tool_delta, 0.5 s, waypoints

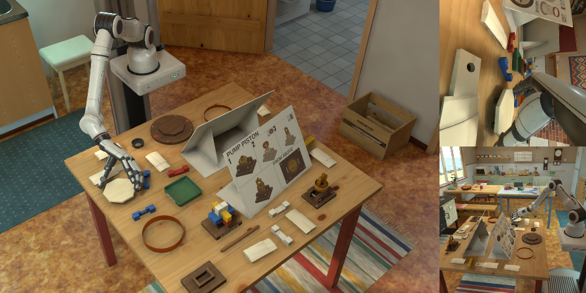R -417 1421 1308, -6 69 -72, 99 -5 -13, 136, tips 22 -15 175, 30 148 177, 6 149 178, -18 150 173, -39 144 147. Base. Camera 1464, 0 68 74, 100 0 0

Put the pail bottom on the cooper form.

R485502485500500500499t500500500i500501500m500501500r500500500l499503498 B500500500
